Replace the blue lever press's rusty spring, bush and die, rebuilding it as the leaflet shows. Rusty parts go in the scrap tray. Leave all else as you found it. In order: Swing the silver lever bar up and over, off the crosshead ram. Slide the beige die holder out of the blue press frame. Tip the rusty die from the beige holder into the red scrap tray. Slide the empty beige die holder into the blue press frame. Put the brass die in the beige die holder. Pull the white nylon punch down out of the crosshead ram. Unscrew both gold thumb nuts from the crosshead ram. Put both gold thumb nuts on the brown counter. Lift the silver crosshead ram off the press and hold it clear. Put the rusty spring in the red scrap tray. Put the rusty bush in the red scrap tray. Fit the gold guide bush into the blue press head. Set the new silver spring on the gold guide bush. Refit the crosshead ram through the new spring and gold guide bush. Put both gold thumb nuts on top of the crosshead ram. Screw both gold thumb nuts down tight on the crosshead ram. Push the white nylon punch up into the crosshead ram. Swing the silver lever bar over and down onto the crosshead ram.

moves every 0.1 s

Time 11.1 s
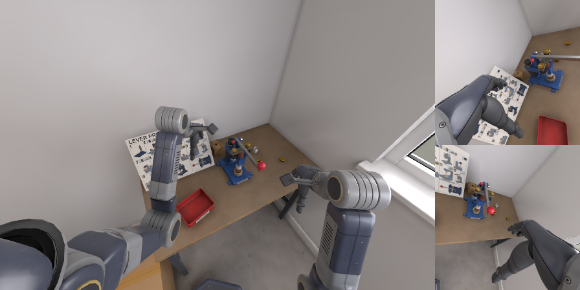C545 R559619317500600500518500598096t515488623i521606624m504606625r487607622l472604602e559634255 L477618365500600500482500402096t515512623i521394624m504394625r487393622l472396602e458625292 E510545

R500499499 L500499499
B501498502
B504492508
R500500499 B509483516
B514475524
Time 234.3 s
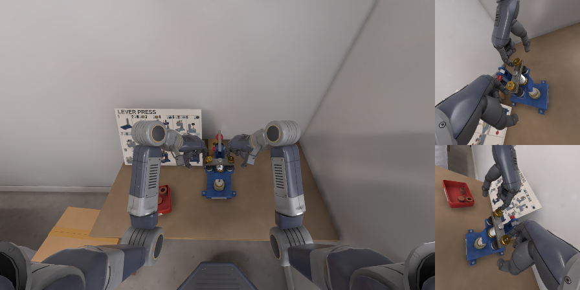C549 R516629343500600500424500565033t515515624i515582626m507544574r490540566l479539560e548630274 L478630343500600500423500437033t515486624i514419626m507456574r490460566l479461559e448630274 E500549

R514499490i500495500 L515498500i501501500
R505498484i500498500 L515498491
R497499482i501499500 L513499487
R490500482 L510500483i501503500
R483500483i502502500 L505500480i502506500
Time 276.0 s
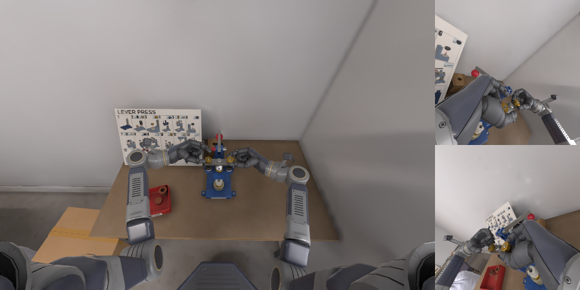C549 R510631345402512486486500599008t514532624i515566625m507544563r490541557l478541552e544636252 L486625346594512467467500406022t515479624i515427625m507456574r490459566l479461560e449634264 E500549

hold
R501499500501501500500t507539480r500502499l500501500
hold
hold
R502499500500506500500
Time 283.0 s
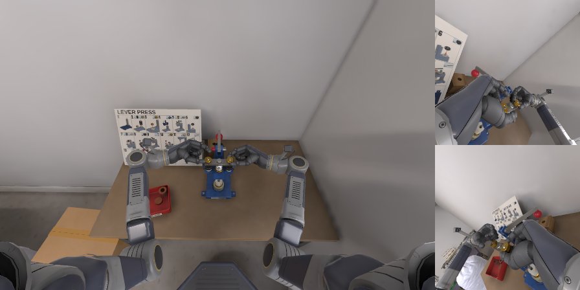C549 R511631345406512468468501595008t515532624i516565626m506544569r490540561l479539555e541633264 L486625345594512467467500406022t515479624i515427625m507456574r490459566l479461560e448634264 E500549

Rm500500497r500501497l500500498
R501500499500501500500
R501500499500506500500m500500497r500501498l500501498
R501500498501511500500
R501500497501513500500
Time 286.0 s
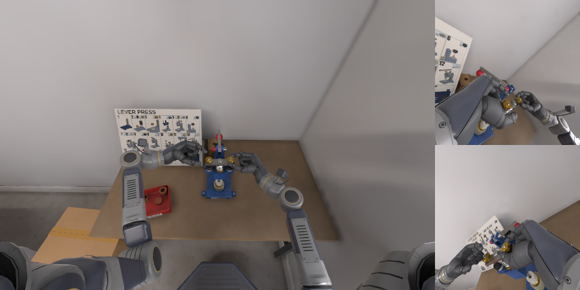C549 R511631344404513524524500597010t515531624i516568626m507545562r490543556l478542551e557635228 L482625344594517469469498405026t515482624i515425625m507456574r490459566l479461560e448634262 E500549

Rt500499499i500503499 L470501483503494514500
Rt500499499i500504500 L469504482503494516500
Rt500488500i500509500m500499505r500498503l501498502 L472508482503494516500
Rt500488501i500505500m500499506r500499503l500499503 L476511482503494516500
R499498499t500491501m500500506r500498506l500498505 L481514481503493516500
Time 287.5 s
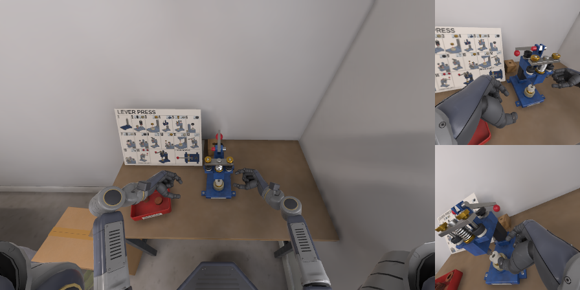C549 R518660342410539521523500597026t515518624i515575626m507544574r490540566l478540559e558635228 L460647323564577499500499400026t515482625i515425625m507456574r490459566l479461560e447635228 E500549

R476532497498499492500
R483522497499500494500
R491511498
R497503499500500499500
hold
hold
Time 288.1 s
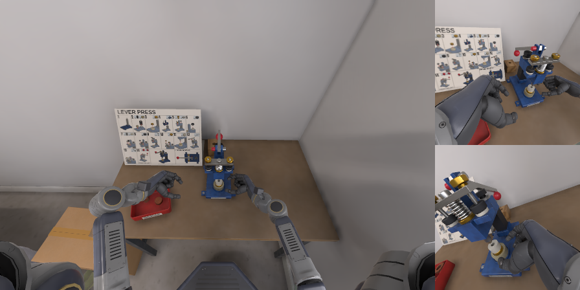C549 R510671341414547519522500598026t515518624i515575626m507544574r490540566l479539560e558635229 L461647323564576499500499400026t515482625i515425625m507456574r490459566l479461560e447635228 E500549

hold
R495501501
R489502504
R483503506
R480503507
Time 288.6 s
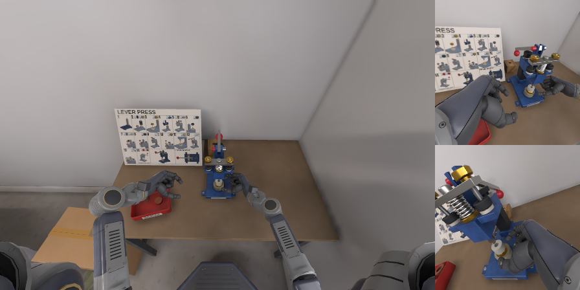C549 R505673343414547519522500598026t515518624i515575626m507544574r490540566l479539560e557636232 L461647323564576499500499400026t515482625i515425625m507456574r490459566l479461560e447635228 E500549

R482503506
R486501505
hold
R498499500
hold
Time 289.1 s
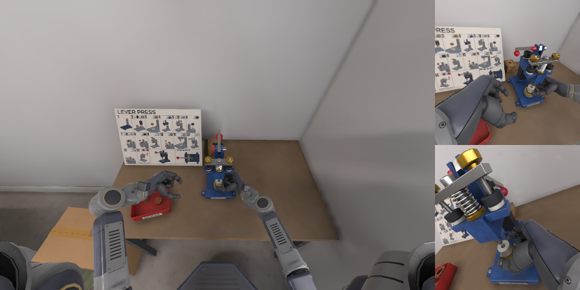C549 R500673345414547519522500598026t515518624i515575626m507544574r490540566l479539560e555636235 L461647323564576499500499400026t515482625i515425625m507456574r490459566l479461560e448635228 E500549

hold
Rt501504501i500495500
Rt501511500i500489500
Rt500507499i500492499r500500499l500500499
Rt500502500i500497500r499500500l500501500
Rt500506499i501492498
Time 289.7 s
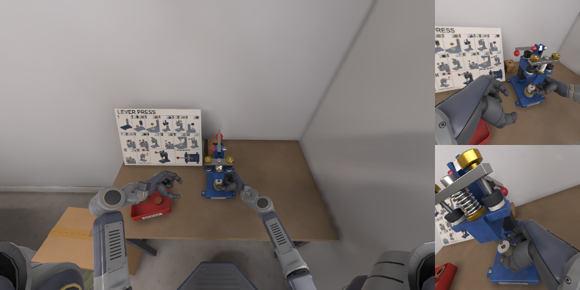C549 R500673345414547519522500598017t515524624i515568626m507544574r490540566l479539559e555636235 L461647323564576499500499400026t515482625i515425625m507456574r490459566l479461560e448635228 E500549

Rt501517496i502482495m500500497r500500498l500500498
Rt503527491i504473490r501500497l501500497
Rt503529490i504473490m500500497
Rm500500497r500500497l501501498
Ri505473489m500500497r500500497l500500498
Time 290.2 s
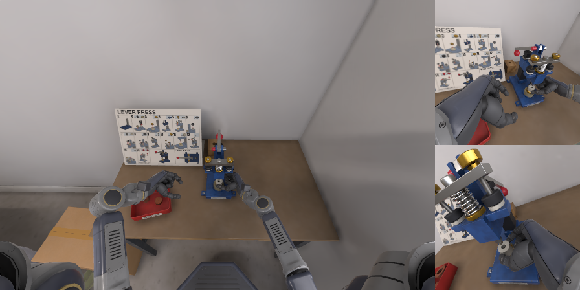C549 R500673345414547519522500598014t515526624i515566625m507544570r490540563l479540556e555636235 L461647323564576499500499400026t515482625i515425625m507456574r490459566l479461560e448635228 E500549

Rm500500497l500500498
Rm500500497r500500497l500500498
hold
Rm500500497r500501497l500501498
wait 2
R501499499m500501498r499501499l500501498
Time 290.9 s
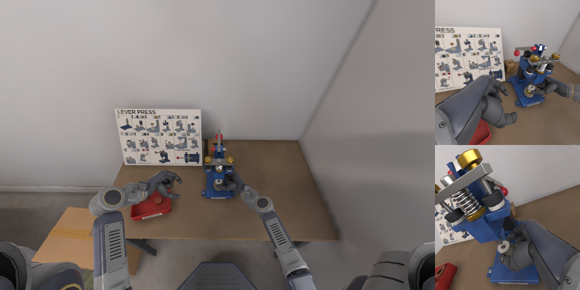C549 R500673345414547519522500598014t515526624i515566625m507544564r491541558l479541552e555636235 L461647323564576499500499400026t515482625i515425625m507456574r490459566l479461560e448635228 E500549

R500496499
R500493500
R500494500r500501499
hold
hold
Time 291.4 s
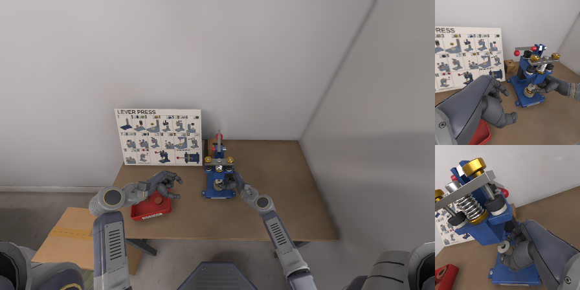C549 R500671345414547519522500598014t515526624i515566625m507545563r490542556l478542551e555636234 L461647323564576499500499400026t515482625i515425625m507456574r490459566l479461560e448635228 E500549

hold
R500498500
R499497500
R499496500
R500496499
R500496499
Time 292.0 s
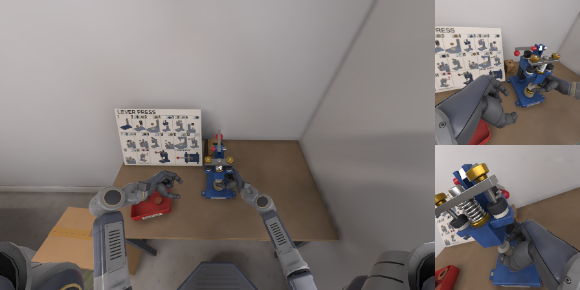C549 R500670345414547519522500598014t515526624i515566625m507545563r490542556l478542551e555636234 L461647323564576499500499400026t515482625i515425625m507456574r490459566l479461560e448635228 E500549

R500497499
hold
hold
hold
R500497499
R500494499499500499500
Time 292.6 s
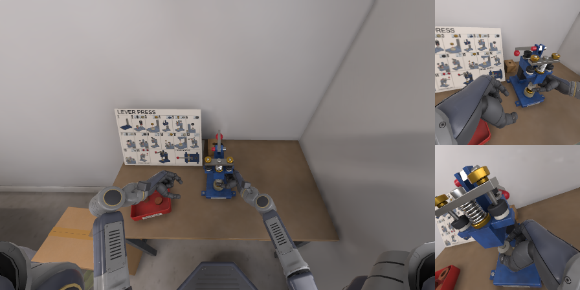C549 R500669345414547519522500598014t515526624i515566625m507545563r490542556l478542551e555636234 L461647323564576499500499400026t515482625i515425625m507456574r490459566l479461560e448635228 E500549

R500493500498500499500
R500494500498500500500
R500495500
hold
hold
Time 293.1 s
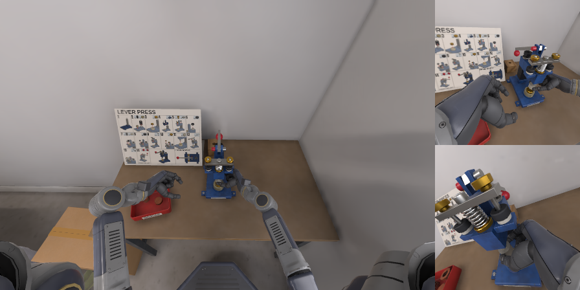C549 R500667345414548518522503598014t514526624i515566625m507545563r490542556l478542551e555636234 L461647323564576499500499400026t515482625i515425625m507456574r490459566l479461560e448635228 E500549

R500499499
R500501499
R500502499
R500503499
R500503500t504525492i504476492r500501499
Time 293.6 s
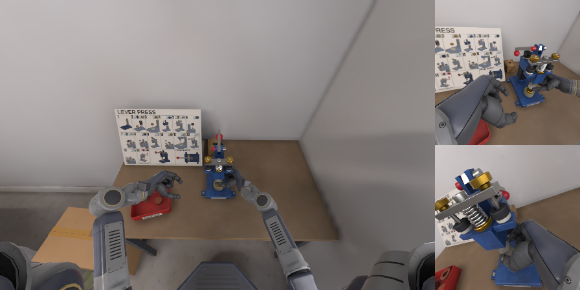C549 R500668346414548518522502598014t515526624i516566625m507545563r490542556l478542551e555636235 L461647323564576499500499400026t515482625i515425625m507456574r490459566l479461560e447635228 E500549

Rt504521494i503480494
Rt503524492i503477492
R499502499t503527490i503475490
Rt503528490i504474490
R499501499
R499500499
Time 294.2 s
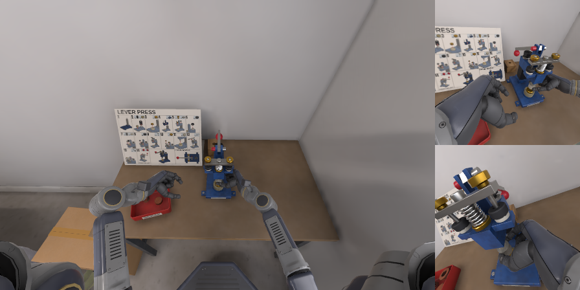C549 R500668345414548518522503597014t517526624i520566626m507545563r490543556l478542551e554636235 L461647323564576499500499400026t515482625i515425625m507456574r490459566l479461560e447635228 E500549

hold
hold
Rt500515496i498485495 Lt500496499i500502500
R498498500t500499500i499500500 Lt500486497i501512498m500500498r500500498l500500498
Rt500498500i501501500 Lt500495500i500504500m499500500r500501500l501500500
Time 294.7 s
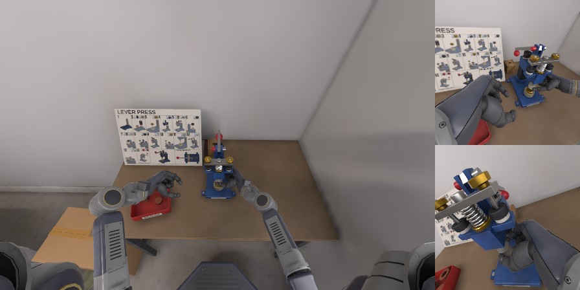C549 R500668346414548518522503597017t516524624i519566626m507545563r490543556l478542551e554636235 L461647323564576499500499400015t515474623i516432624m507456573r490459565l479461559e447635228 E500549

Rt501498500i501503500 Lt501487498i501512498m500500498r500500498l500500498
Rt501498500i501504500 Lt499507501i499495501m500500502r500500501l500500501
Rt500495500i500506500m500499503r500499502l500499501 Li499494501
Rt499496500i498505500m500499507r500496503l501498505 Lt499509501
Rt498498500i496503500m500498507r500498506l500499504
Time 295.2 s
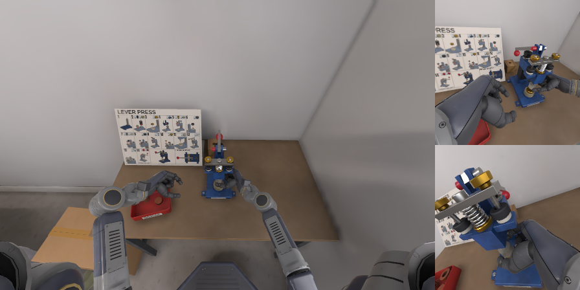C549 R500668346414548518522502598024t517519624i519573626m507544568r490540558l479540553e555636235 L461647323564576499500499400022t514479624i515427625m506456575r490460566l479461559e448635228 E500549

Rm499500506r500499504l501498504
Ri497501500m499500505r500500503l500499504
Rr500500502l501499504
Rr500500502
Rr500500502
Rr500500502l500500501
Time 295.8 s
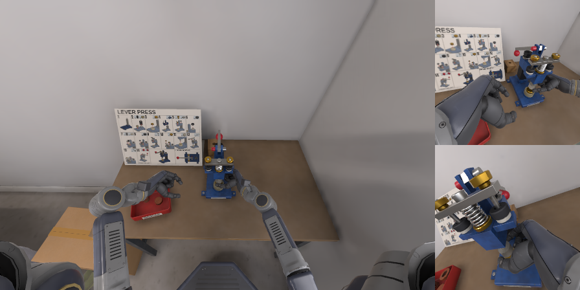C549 R500668346414548518522502598025t515519624i515574626m506543574r490540564l479539559e555636235 L461647323564576499500499400022t514479624i515427625m506456575r490460566l479461560e448635228 E500549

R505499497r500500502
R515499493r500500502
R525499492499500501500
R533497493497500502500
R532494501493500503500
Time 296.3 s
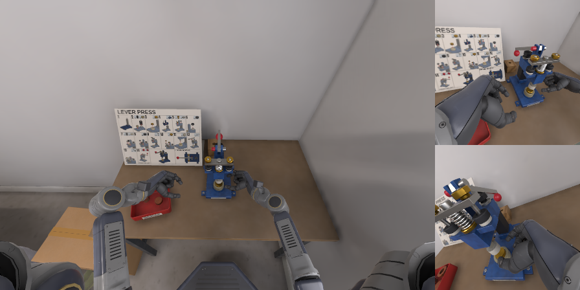C549 R512667343413547517522506597025t515519624i515575626m506543574r490540566l479539560e556636231 L461647323564576499500499400022t515479624i515427625m506456575r490460566l479461560e447635228 E500549

R524490512488501506500
R518488521484502508500
R516487523483502508500
R514487523483502508500
R512487523484502508500e476494547
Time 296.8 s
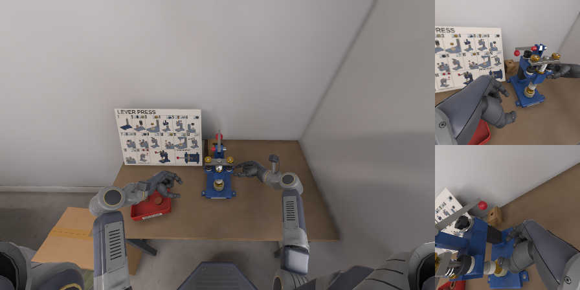C549 R520661353408538508522535591025t515519624i515575626m506543574r490540566l479539560e545637248 L461647323564576499500499400022t515479624i515427625m506456575r490460566l479461560e448635228 E500549

R510487523484502508500
R506487523483501508500
R503487523483501507500
R499487523484502507500
R496488523484502508500
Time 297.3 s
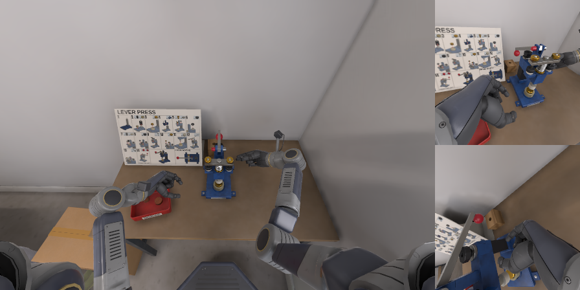C549 R522654367403524501517567573025t515519624i515575626m506543574r490540566l479539560e538630272 L461647323564576499500499400022t515479624i515427625m506456575r490460566l479461560e448635228 E500549

R493488523484502508500
R490487523484502507500
R487487523484502507500
R485487522484502508500
R484488522483502508500
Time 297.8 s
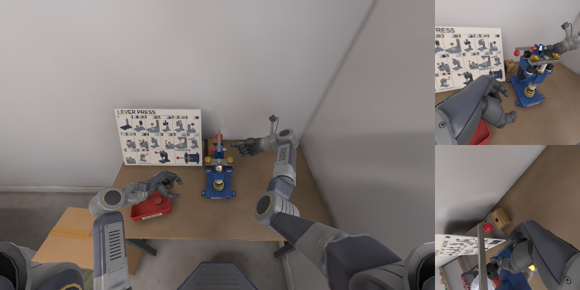C549 R515647380400508499507588548025t515519624i515575626m506543574r490540566l479539560e538619291 L461647323564576499500499400022t515479624i515427625m506456575r490460566l479461560e448635227 E500549

R485488521484502507500
R487489519487502506500
R491493512491502504500
R496496504496501502500
hold
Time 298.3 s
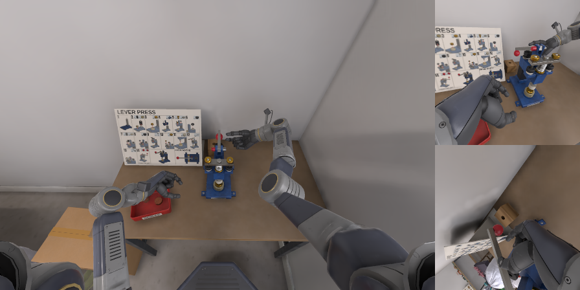C549 R510643387400500501500595531025t515519624i515575626m506543574r490540566l479539560e541608302 L461647323564576499500499400022t515479624i515427625m506456575r490460566l479461560e448635227 E500549

hold
hold
hold
R490499499t500497500i500503500
R479499499
R471497500501500500500
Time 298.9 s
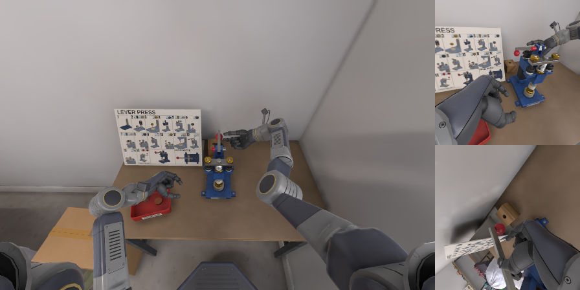C549 R506643387400500501500595532028t515517624i515577626m506543574r490540566l479539560e538608301 L461647323564576499500499400022t515479624i515427625m506456575r490460566l479461560e447635227 E500549

R470493501503500500500
R480481504510500500500
R494470506516500500500
R501463505519500500500
R501461502520500500500
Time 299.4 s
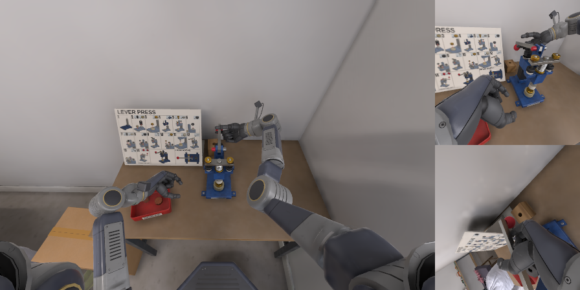C549 R498634389400500501501588547030t515516624i515580626m506543574r490540566l479539560e532610298 L461647323565576499500499400022t515479624i515427625m506456575r490460566l479461560e448635227 E500549

R500462497520500500500i500496499
R500463492519500500500
R500464488519500500500
R500466484519500500500i501495500
R500468480519500501500
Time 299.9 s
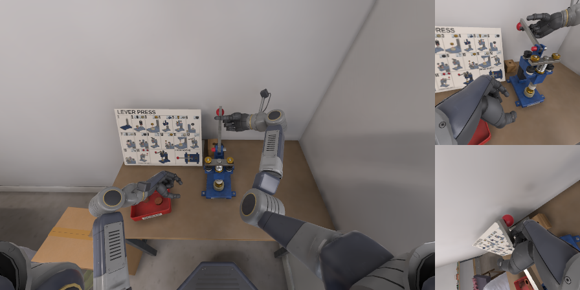C549 R498612385400501501502563578030t515516624i515579625m506543574r490540566l479539560e527615290 L461647323565576499500499400022t515479624i515427625m506456575r490460566l479461560e448635227 E500549

R500470476519500501500
R500473473520499500500
R500476471520499500500
R500480468519500500500i500496500e497515474
R500484465519500500500
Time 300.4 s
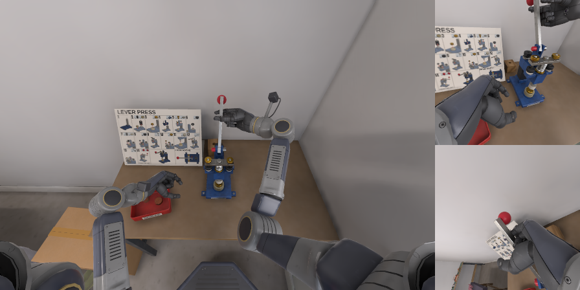C549 R498599371400501501502531595029t515516624i515577625m506543574r490540566l479539560e525624277 L461647323565576499500499400022t515479624i515427625m506456575r490460566l479461560e448635227 E500549

R500488464519499501500
R500492464519499501500
R501497464519500500500i500498500
R500501463519500500500i500499500
R500506463519499501500
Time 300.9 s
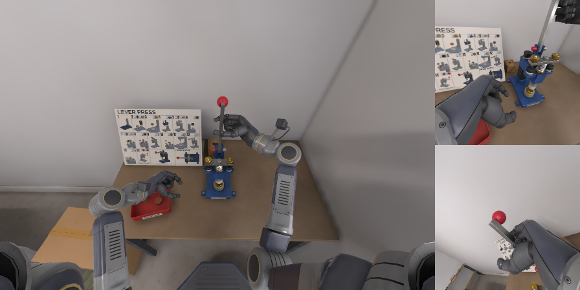C549 R497595352400501502501495600028t515516624i515575625m506543574r490540566l479539560e532633257 L461647323565576499500499400022t515479624i515427625m506456575r490460566l479461560e448635228 E500549

R500509465519499501500i500501500
R500513467519500500500i500502500
R500517468519500500500
R500521470519499500500
R500524473519499501500t501503500
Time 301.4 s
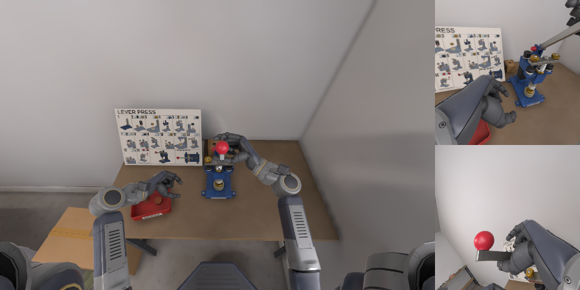C549 R497603335400501501500460592031t514514624i515577625m506543574r490540566l479539560e553637237 L461647323565576499500499400022t515479624i515427625m506456575r490460566l479461560e448635228 E500549

R500526476519500501500t501504500
R500528479519500500500
R500530482520500500500t502504500
R500530486519500500500t502504500
R500528490517500500500
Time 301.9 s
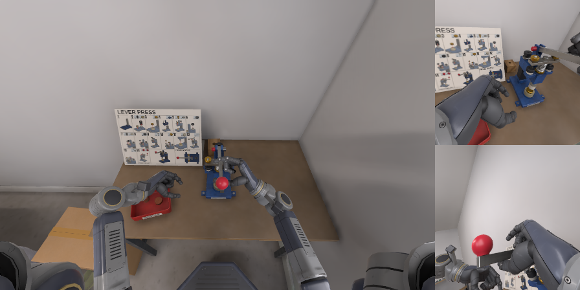C549 R497618325400500502501433574030t514515624i515577625m506543574r490540566l479539560e560635231 L461647323564576499500499400022t515479624i515427625m506456575r490460566l479461560e447635228 E500549

R499525494514499500500t503503500
R499521496512499500500t503503500
R500518497509499500500
R500511498505500499500
Rt499499500
